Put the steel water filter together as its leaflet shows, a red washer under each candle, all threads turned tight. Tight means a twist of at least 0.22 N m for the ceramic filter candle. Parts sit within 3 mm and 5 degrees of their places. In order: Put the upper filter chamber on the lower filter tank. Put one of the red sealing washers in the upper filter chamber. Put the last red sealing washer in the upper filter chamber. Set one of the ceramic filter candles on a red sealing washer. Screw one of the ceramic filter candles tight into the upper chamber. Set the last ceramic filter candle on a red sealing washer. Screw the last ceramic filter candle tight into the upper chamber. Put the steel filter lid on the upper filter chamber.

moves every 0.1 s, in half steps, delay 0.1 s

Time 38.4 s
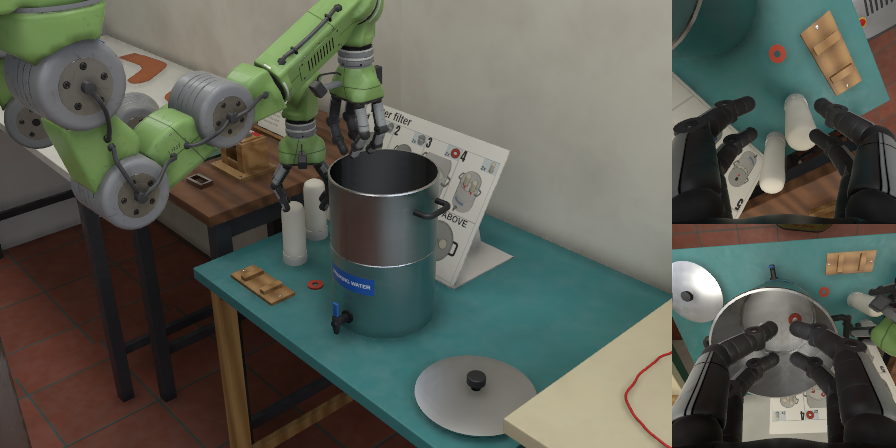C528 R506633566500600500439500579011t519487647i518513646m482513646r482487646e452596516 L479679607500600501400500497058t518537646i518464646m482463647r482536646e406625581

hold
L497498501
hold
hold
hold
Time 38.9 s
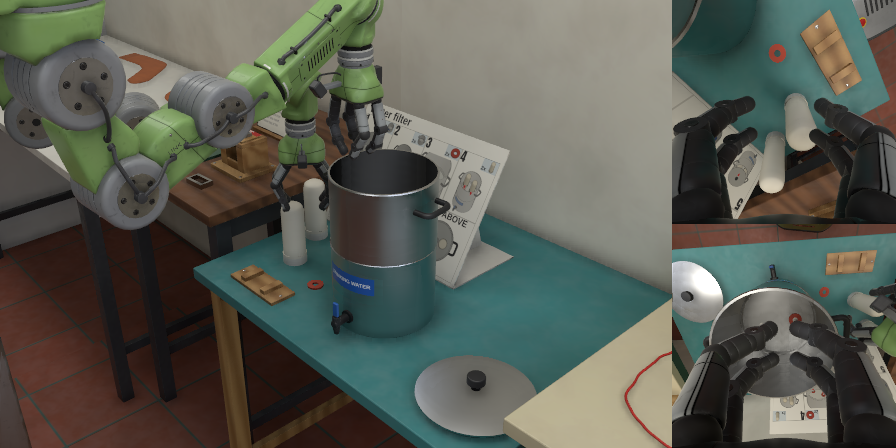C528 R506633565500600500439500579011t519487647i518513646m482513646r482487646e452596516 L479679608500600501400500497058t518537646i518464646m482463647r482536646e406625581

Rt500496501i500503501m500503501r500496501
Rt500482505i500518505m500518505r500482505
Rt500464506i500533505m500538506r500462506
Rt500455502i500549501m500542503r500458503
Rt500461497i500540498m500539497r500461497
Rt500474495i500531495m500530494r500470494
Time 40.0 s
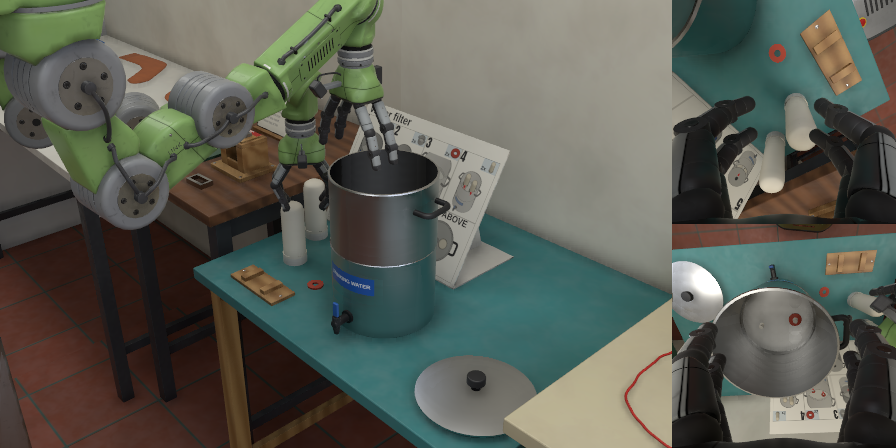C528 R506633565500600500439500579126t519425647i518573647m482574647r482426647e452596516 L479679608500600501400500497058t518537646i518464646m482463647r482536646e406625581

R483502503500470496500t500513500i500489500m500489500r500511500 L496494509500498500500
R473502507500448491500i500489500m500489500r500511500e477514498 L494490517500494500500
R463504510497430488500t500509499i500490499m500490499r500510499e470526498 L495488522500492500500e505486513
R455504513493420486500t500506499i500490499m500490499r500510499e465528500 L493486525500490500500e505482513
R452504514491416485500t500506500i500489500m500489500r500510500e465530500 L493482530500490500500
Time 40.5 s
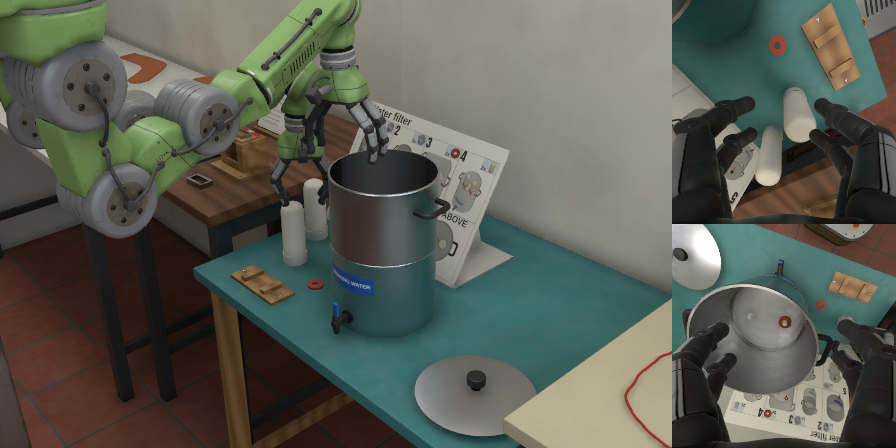C528 R500634568507600500412506546105t519439647i518560647m482560647r482440647e446598515 L478677612500600501400500493058t518537646i518464646m482463647r482536646e407624583

R450510515489414486500t500506500i500488500m500488500r500511500 L492484533500488500500
R450508515486416487500t500507500i500488498m500488499r500512499 L494480539500486500500
R448510514484416486500t500507500i500488494m500488495r500511496 L495478541500486500500
R445516515482416487500t500508500i500488489m500488490r500512491 L491480540500488500500
R441528515480416486500t500508500i500487486m500487485r500513485 L492480538500486500500
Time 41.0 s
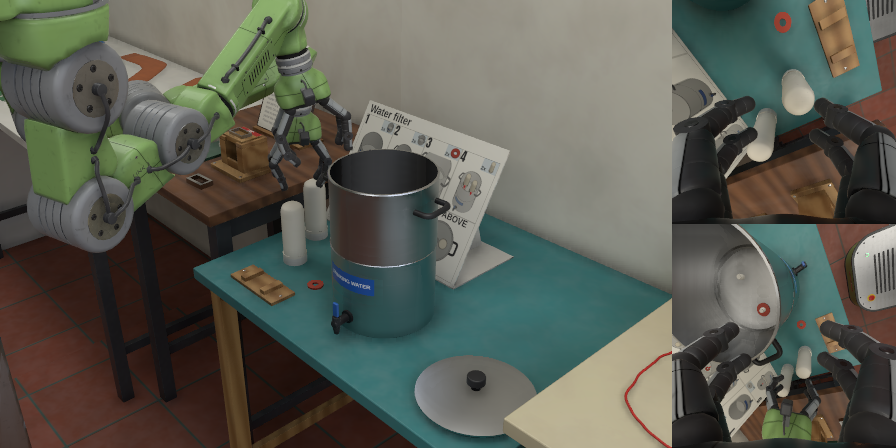C528 R487636572521598500408520467076t519449646i518541643m482542644r482457645e435605513 L477672622500600500402500481058t518537646i518464646m482463647r482536646e408621587

R438540516477418487500t500509496i500490489m500490488r500512487 L491480540500486500500e505478522
R438560516477424487500t500509492i500496494m500497493r500504493 L494480539500486500500
R442584518481436489500t500509489i500498498m500498498r500503498 L494480539501486498500
R454604514485454493500t500511488 L493482536500488500500
R470610513491472496500t500508498i500495499m500495499r500505498 L494480532500488500500
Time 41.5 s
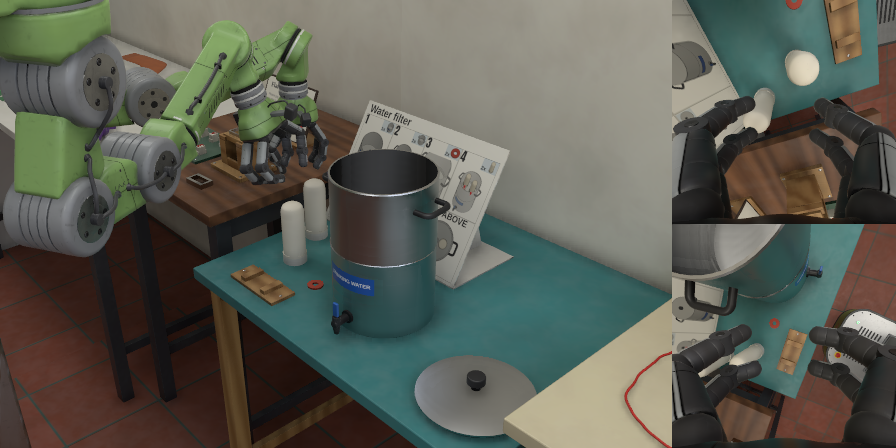C528 R471653577533594499453515413050t519464637i518530631m482531631r482469631e425614509 L475667633500600500405500468058t518537646i518464646m482463647r482536646e409617593

R486614511496486498500t500498503i500499500m500499500r500501500 L495484531500490500500
R499616513t500499499i500501500 L496486529500490500500
R508616517500498500500t500502494 L496486524502492501500
R516612523501496498500t500503495i500501500m500499500 L495486522503492499500
R525606531499488497500t500501499i500496499m500496499r500504498 L494488517500492500500
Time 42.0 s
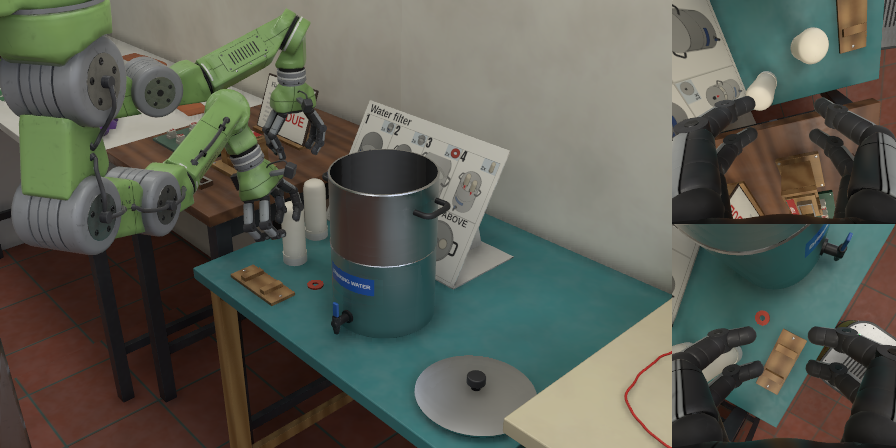C528 R470684581535594498463511408045t519469632i518529630m482529631r482471631e423628509 L474664641500600500408500460058t518537646i518464646m482463647r482536646e411613598

R533600539493476497500t500499500i500500501m500501500r500499500 L496490514500494500500
R538586543491470496500t500500499i500498500m500499500r500501499 L497492512500496500500
R539570540490466493500t500502499i500502501m500502501r500498501 L498494510500496500500
R537550534492468494500t500502499 L498494505
R531532525494474495500
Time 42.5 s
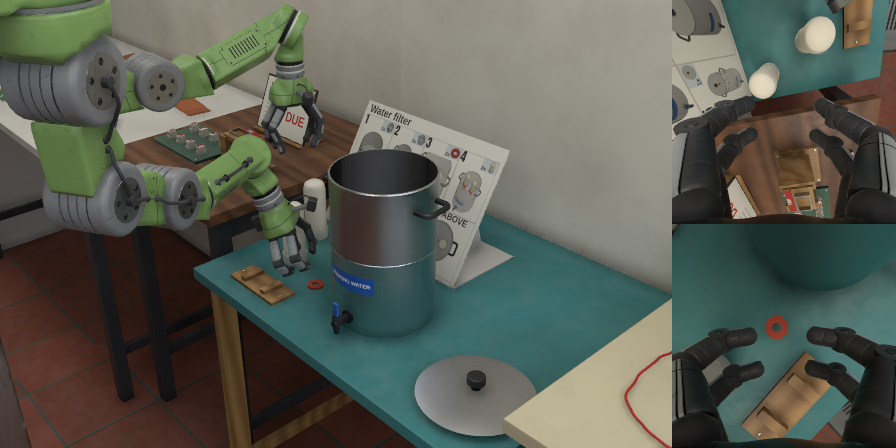C528 R479709592539592497488502401043t519470631i518528631m482528631r482472630e428633521 L473662646500600499411500455058t518537646i518464646m482463647r482536646e411611601

R522516514495484496500i500501500m500501500r500499500
hold
hold
hold
R501498498
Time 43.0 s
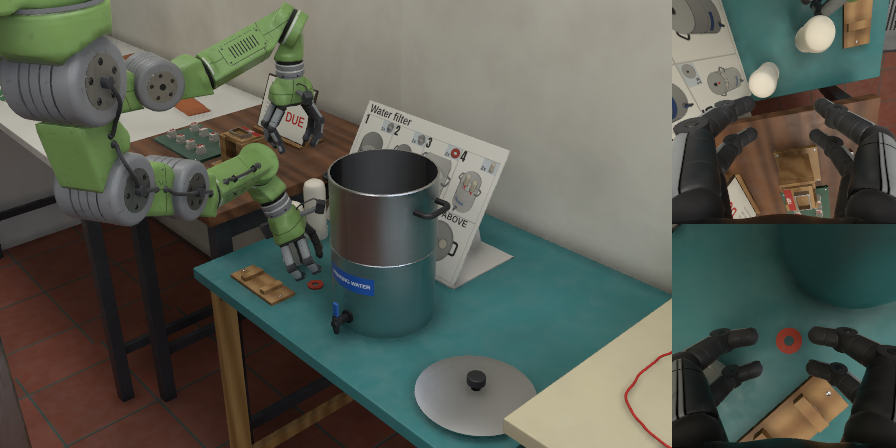C528 R482712595541591498498499400043t519470631i518529631m482529631r482471631e431631527 L473662645500600499411500455058t518537646i518464646m482463647r482536646e411611601

hold
hold
L500498496
hold
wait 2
R513514491500502500500
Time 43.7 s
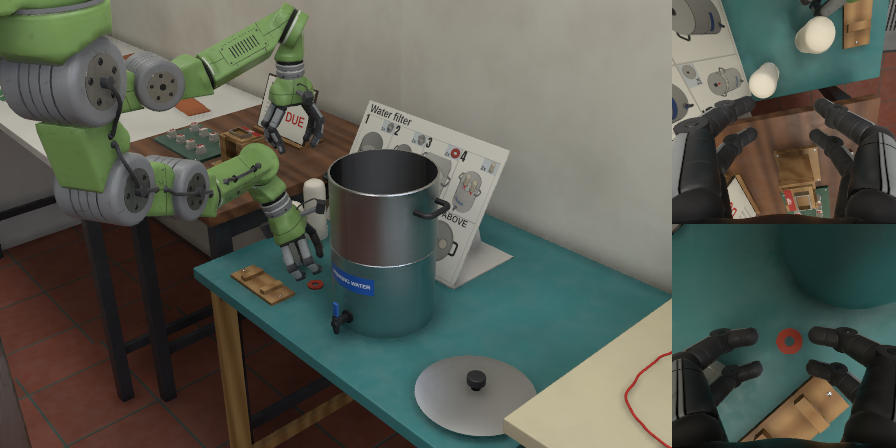C528 R482712595541591499497500400043t519470631i518529631m482529631r482471631e431632527 L473662645500600499411500455058t518537646i518464646m482463647r482536646e411611601

R526528486502506501500
R527530488502508501500
R522526490
R511516494500502500500
R502510495
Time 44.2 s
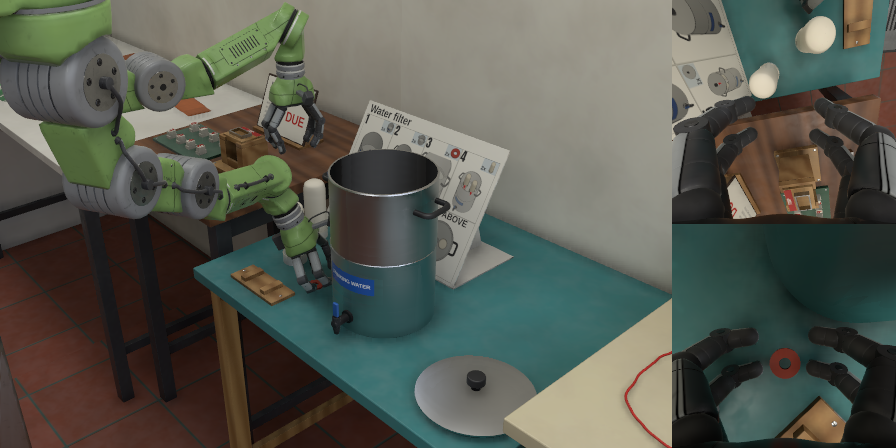C528 R488719593540592497493500400043t519470631i518529631m482529631r482471631e434632529 L473662645500600499411500455058t518537646i518464646m482463647r482536646e411611601

hold
R497500497
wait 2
Rt500504500i500497500m500497500r500503500
Rt500506500i500495500m500495500r500505500
Ri500495500m500495500
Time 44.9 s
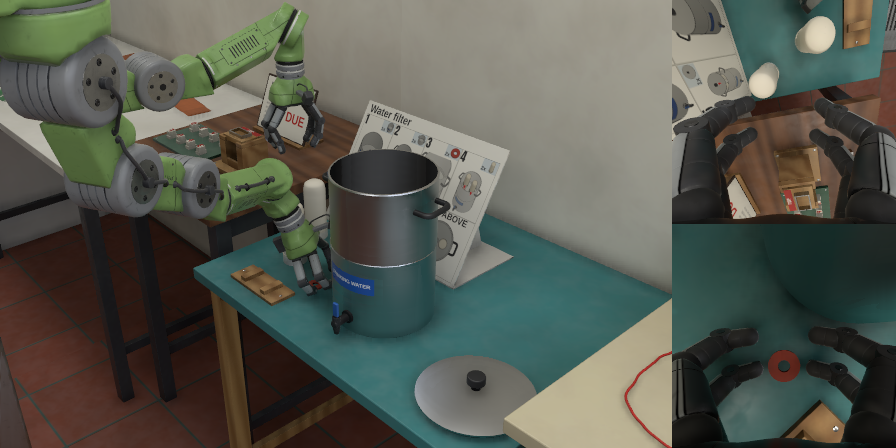C528 R488720593540592497493500400042t519471631i518529631m482529631r482471631e434632529 L473662645500600499411500455058t518537646i518464646m482463647r482536646e411611601

Ri500495500m500495500r500505500
Rt500502500i500495500m500495500r500505500
Ri500495500m500495500r500505500
Rt500502500i500495500m500495500r500505500
Rt500503500i500495500m500500499r500500501
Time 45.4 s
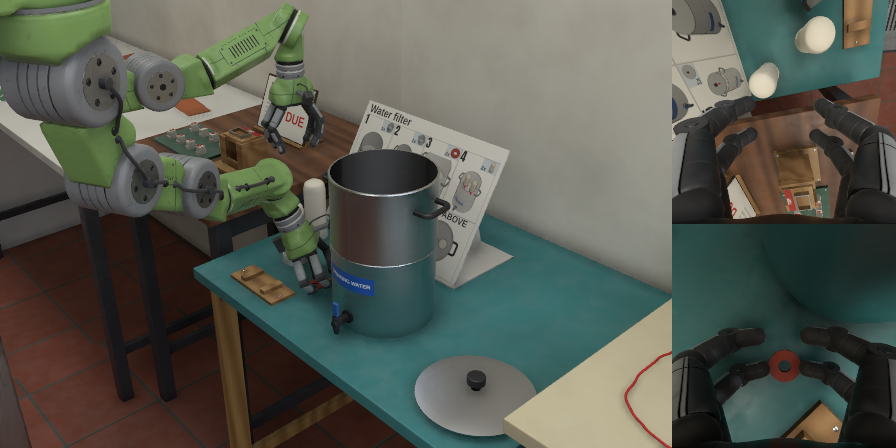C528 R488720593540591497493500400029t519477631i518522631m482522631r482478631e434632529 L473662645500600499411500455058t518537646i518464646m482463647r482536646e411611601

Rt500504500i500495500m500500499r500499500
Rt500504500i500495500
Rt500504500i500495500
Rt500503500i500495500
Rt500503500i500495500
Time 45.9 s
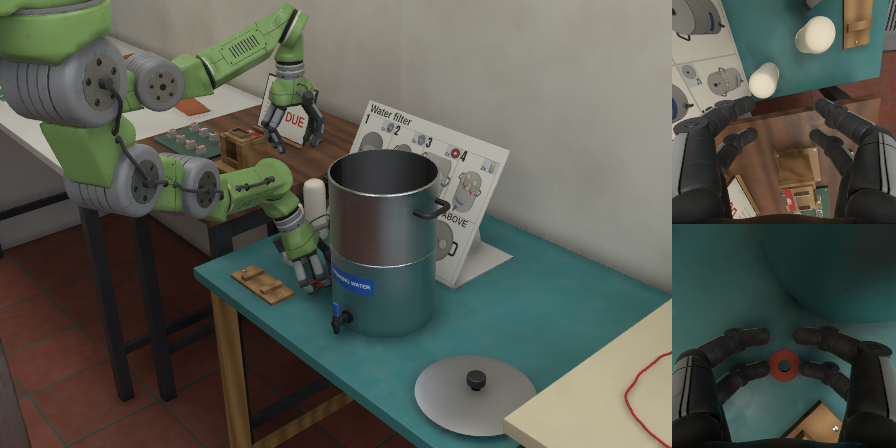C528 R488720593540592497493500400017t519482631i518515631m482522630r482478631e434632529 L473662645500600499411500455058t518537646i518464646m482463647r482536646e411611601

Rt500503500i500495500
Rt500503500i500495500r500501500
Rt500503500i500495500
Rt500503500i500495500
Rt500503500
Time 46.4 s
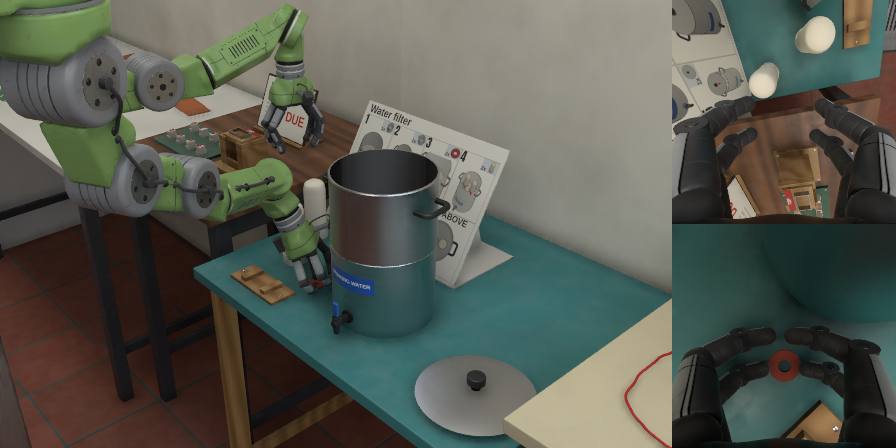C528 R488720593540592497493500400005t519486631i518508631m482522630r482478631e434632529 L473662645500600499411500455058t518537646i518464646m482463647r482536646e411611601

Rt500503500
Rt500503500
Rt500503500
Rt500503500
Rt500504499
hold
Rt500504499
Rt500500499i500497498m500498500r500502499
Rt500500498i500495497m500497499r500504499
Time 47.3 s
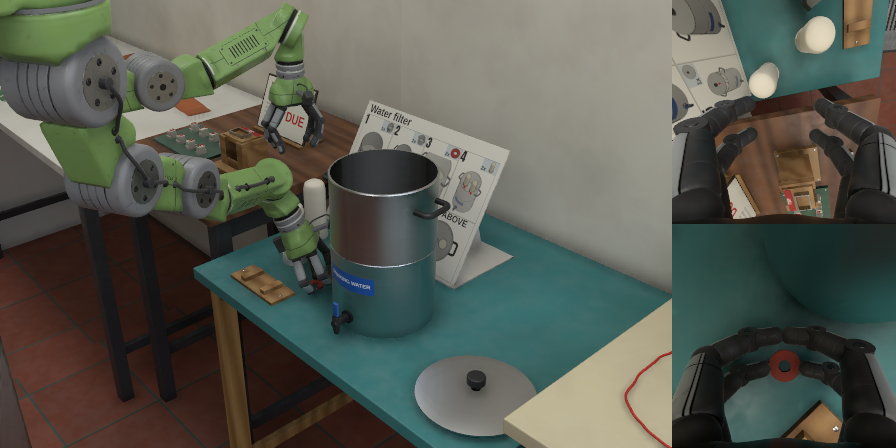C528 R488720593540592497493500400000t519493631i518506632m482522630r482478631e434632529 L473662645500600499411500455058t518537646i518464646m482463647r482536646e411611601

Rt500501498
Rm500497499r500504499
Rt500502499i500496498
hold
hold
hold
Rt500501499i500497498
hold
hold
hold
hold
hold
hold
hold
hold
hold
hold
hold
Rt500501499
hold
hold
Ri500498499
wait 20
R499496497
R499490497
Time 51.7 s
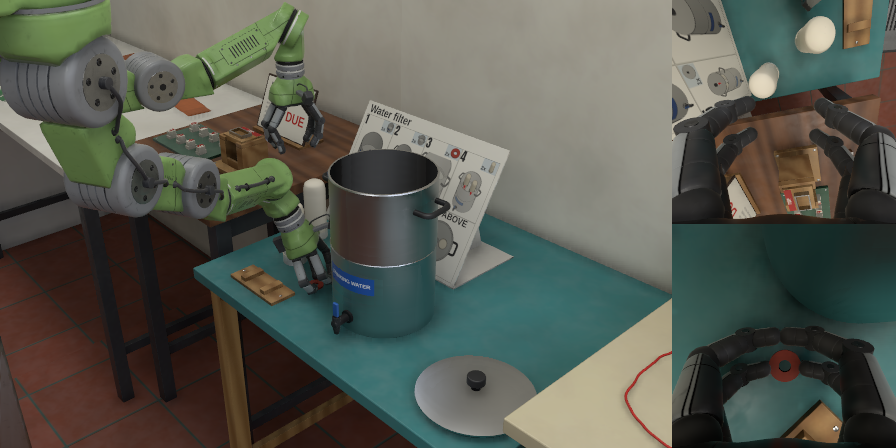C528 R488720593540592497493500400000t519491630i518504630m482522631r482479631e434632529 L473662645500600499411500455058t518537646i518464646m482463647r482536646e411611601

R495486498
R490482498
R487478501
R483476503
R478474505
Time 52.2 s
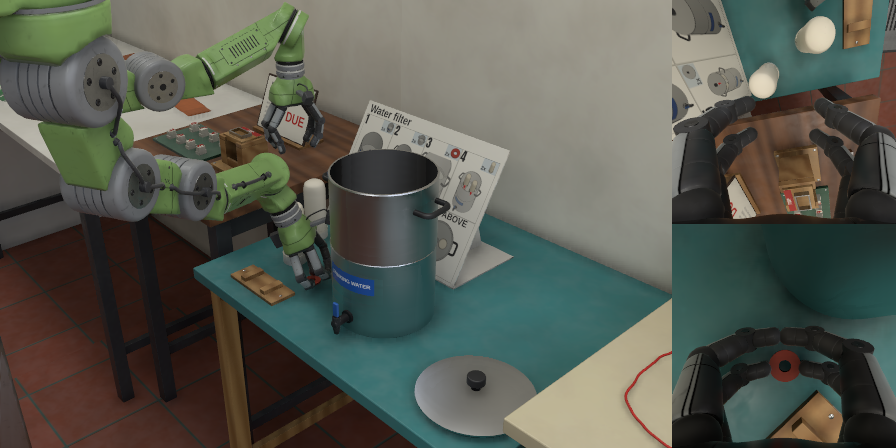C528 R486716593540592497493500400000t519491630i518504630m482522631r482479631e433632528 L473662645500600499411500455058t518537646i518464646m482463647r482536646e411611601

R476474505
R485482504
R496492500
hold
hold
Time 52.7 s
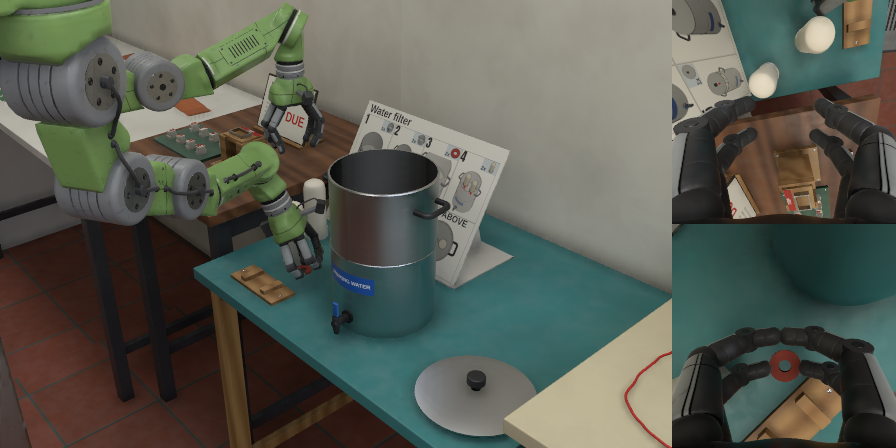C528 R482711594540591497493500400000t519491630i518504630m482522631r482479631e431631527 L473662645500600499411500455058t518537646i518464646m482463647r482536646e411611601

hold
hold
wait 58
R488482492508516501500
R478464486516536503500
R469446477524554504500
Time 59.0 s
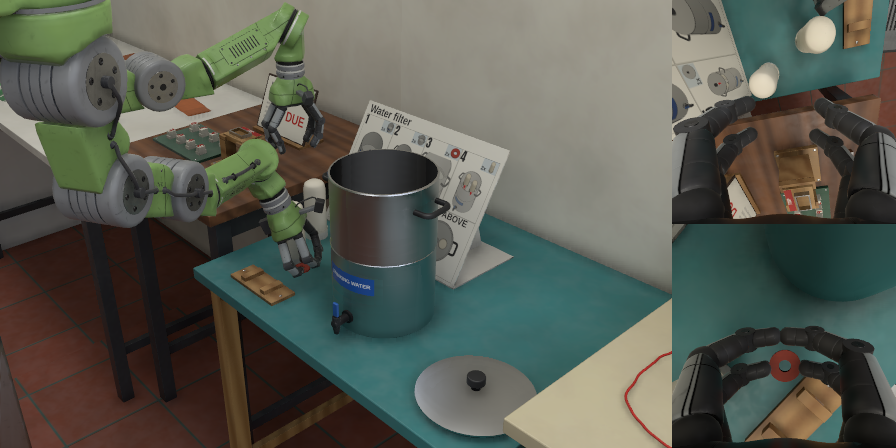C528 R481709594539592497484504401000t519491630i518504630m482521630r482480630e430632526 L473662645500600499411500455058t518537646i518464646m482463647r482536646e411611601

R463432475528568506500
R461418474529576509500
R464408477528578511500t500502500i500501500m500496501r500504501
R470400478526580510500
R479396479525580509500t500503500m500496501r500504501
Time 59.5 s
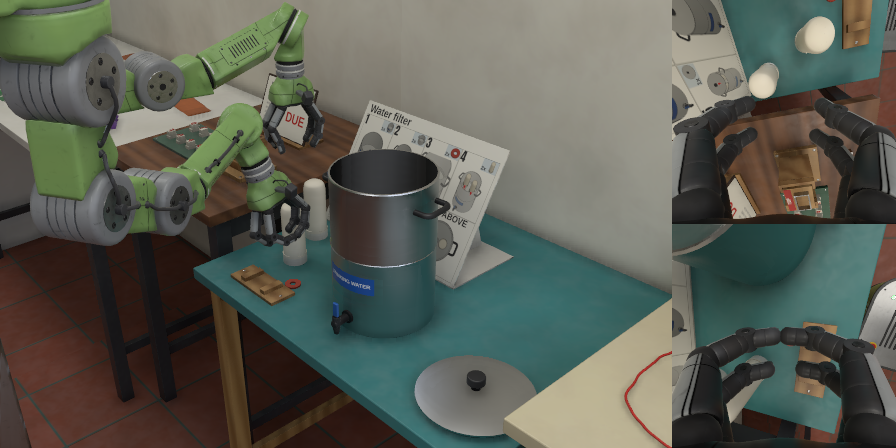C528 R471688588532595500428524435000t519491631i518505631m482518630r482484630e426632516 L473662645500600499411500455058t518537646i518464646m482463647r482536646e411611601

R489392482524582511500t500503500m500495500r500505500
R501392483521582512500t500503500m500495500r500505500
R514396484519582511500m500495500r500505500
R523400484519582511500m500495500r500505500
R532408482519582511500t500502499m500495500r500505500
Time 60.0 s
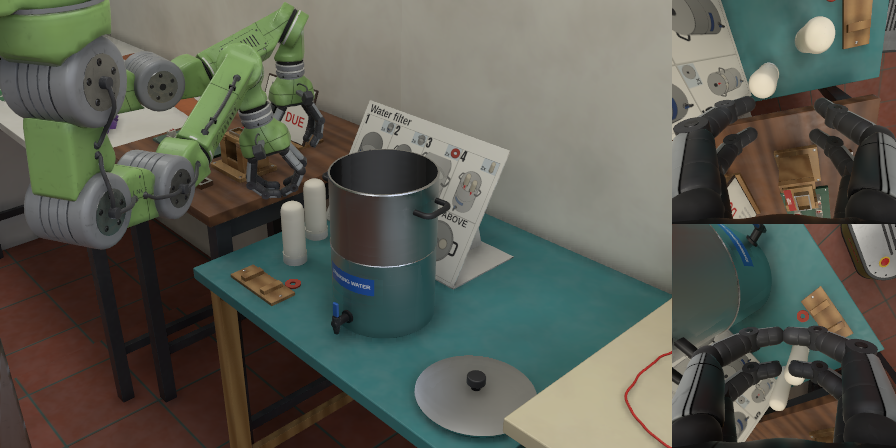C528 R471660584523597500403523507000t519493631i518507631m482511631r482490631e428624515 L473662645500600499411500455058t518537646i518464646m482463647r482536646e411611601

R540418483517582512500m500495500r500505500
R548430482514582513500t500500499i500499499m500497500r500501500
R552440482512582512500t500502498i500496497m500497498r500503498
R557452482512582512500
R559460481510584511500
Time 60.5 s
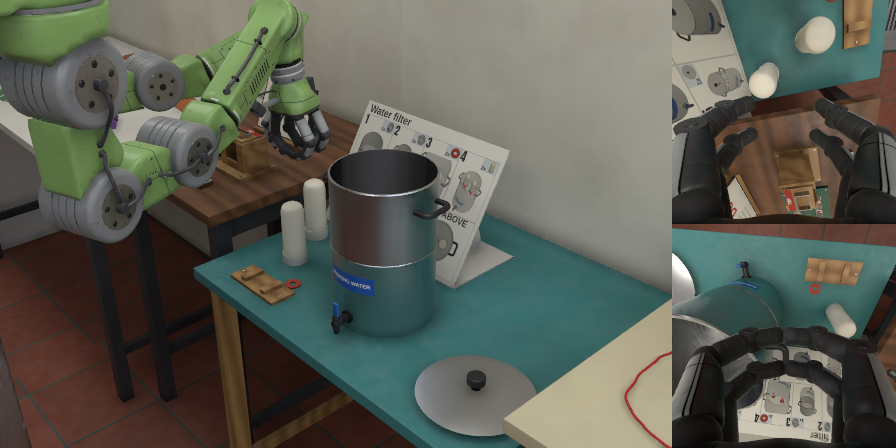C528 R483641580513599501435507576000t519494631i518506631m482507631r482494631e437613519 L473662645500600499411500455058t518537646i518464646m482463647r482536646e411611601

R562470480510582511500
R564476479508582510500
R565482477506582511500
R565490477506582511500
R568498476504582511500
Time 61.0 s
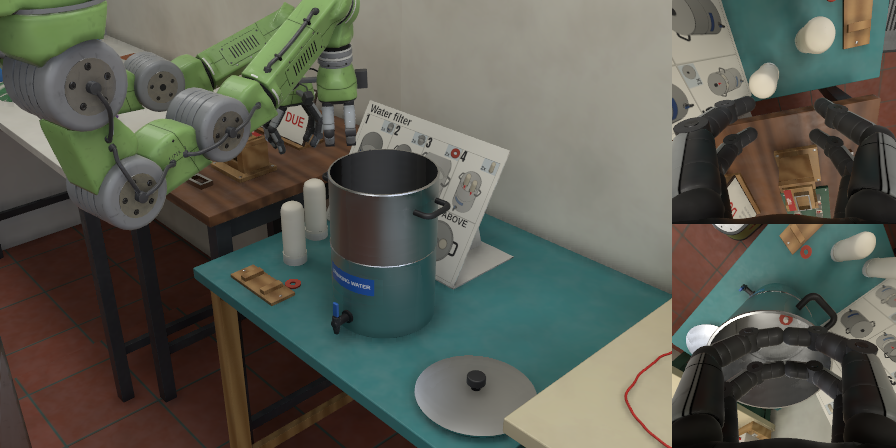C528 R501635575503600503507497600000t519494631i518506630m482507630r482494630e449603521 L473662645500600500411500455058t518537646i518464646m482463647r482536646e411611601

R568506476504580511500
R565522477502576510500
R556544477502564510500
R535574481503538508500
R515600487505514504500
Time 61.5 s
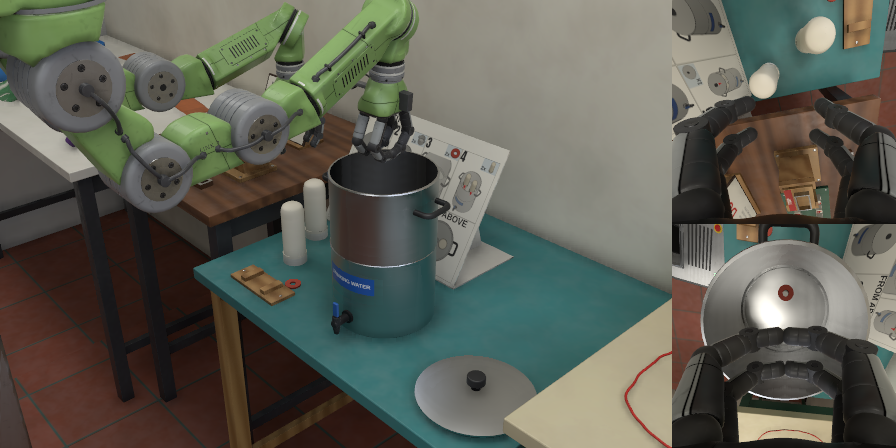C528 R518642570494600505568500573000t519494631i518506630m482507630r482494630e463605521 L473662645500600500411500455058t518537646i518464646m482463647r482536646e411611601

R505610489505502502500t500501499
R501604492507498503500
R501592492505498502500
R501578492505498502500i500497499
R500558496
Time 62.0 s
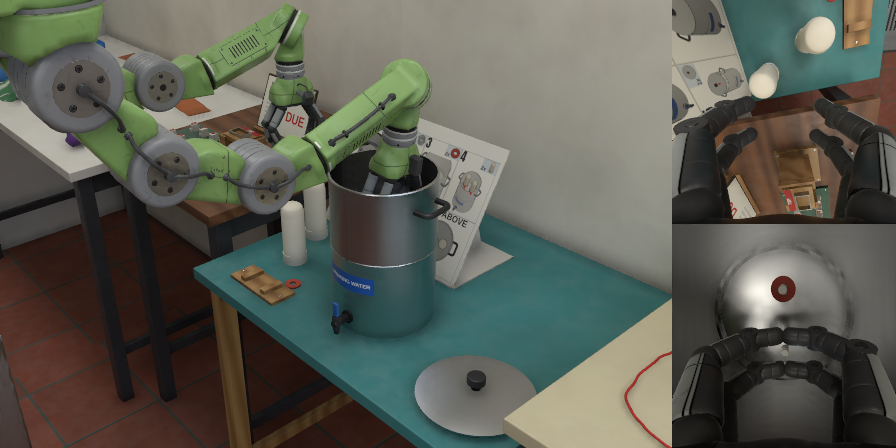C528 R520669568489599509570501571000t519493630i518506630m482507630r482494630e465623518 L473662645500600500411500455058t518537646i518464646m482463647r482536646e411611601

R497542497
R497520497
R496506498503500499500
Re500466500
hold
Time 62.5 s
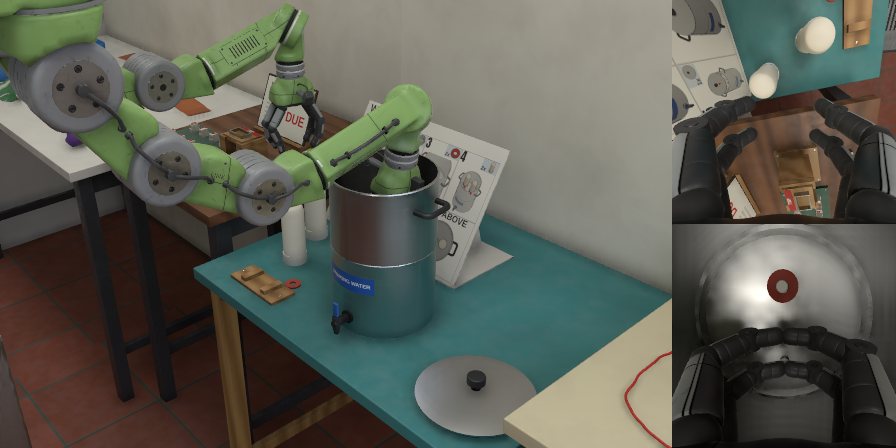C528 R520677567489599511570500571000t519493630i518506631m482507630r482494630e464627517 L473662645500600500411500455058t518537646i518464646m482463647r482536646e411611601

R499494497t500501499i500498499
R499478497t500497499i500503499m500503499r500498499
R496458498t500488501i500512500m500510500r500489500
R496430500t500483502i500518501m500515501r500484501
R492408503i500516501m500513501r500485501
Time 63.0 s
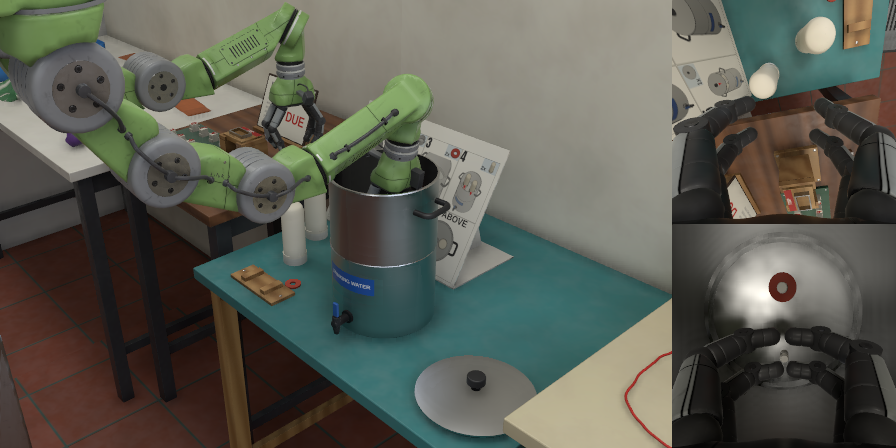C528 R520670567489599511570500571009t519486631i518512630m482512630r482489630e465626517 L473662645500600500411500455058t518537646i518464646m482463647r482536646e411611601

R491392505t500492500
R490388507t500498499i500503500m500504500
R483390508499496502500
R472398509500492500500t500501499
R439432514499480497500
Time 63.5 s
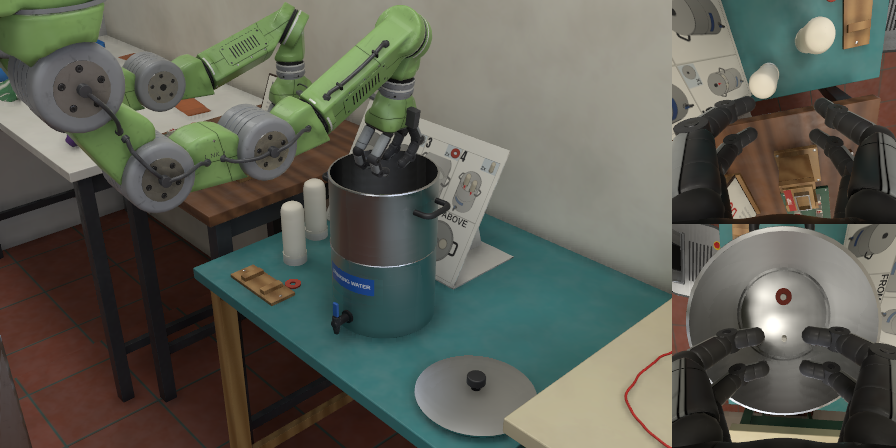C528 R517642569489599511569499573032t519476631i518524631m482523631r482477631e466610519 L473662645500600499411500455058t518537646i518464646m482463647r482536646e411611601

R408468520500468496500i500499500
R395494523501462494500
R398508526501462494500
R404522527500462496500
R414536525499462497500
